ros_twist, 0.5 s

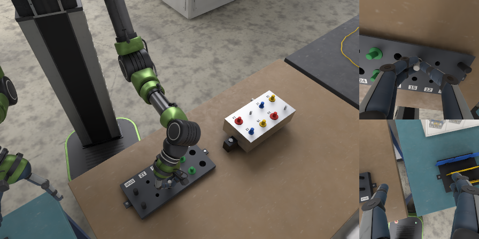R 645 -137 204, 53 2 -85, 14 -99 6, 126, tips 0 -75 146, 12 74 147, -12 74 147. L 634 246 52, 1 1 -100, 38 -92 -1, 2, tips 0 9 145, 12 -10 146, -12 -10 147. Base. Camera 1017 153 896, -58 20 -79, 33 94 0

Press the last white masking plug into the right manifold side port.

right_twist: {linear: {x: 0.000, y: 0.000, z: 0.000}, angular: {x: 0.00, y: 0.00, z: 0.00}}
right_gripper: {position: 0.126}
right_thumb: {thumb_x: 0.000, thumb_y: 0.000, thumb_z: 0.000}
right_index: {index_x: 0.000, index_y: 0.000, index_z: 0.000}
right_middle: {middle_x: 0.000, middle_y: 0.000, middle_z: 0.000}
left_twist: {linear: {x: -0.123, y: 0.138, z: 0.065}, angular: {x: 0.32, y: -0.53, z: -0.14}}
left_gripper: {position: 0.000}
left_thumb: {thumb_x: 0.000, thumb_y: 0.000, thumb_z: 0.000}
left_index: {index_x: 0.000, index_y: 0.003, index_z: 0.000}
left_middle: {middle_x: 0.000, middle_y: 0.004, middle_z: -0.001}
cmd_vel: {linear: {x: 0.000, y: 0.000}, angular: {z: 0.000}}
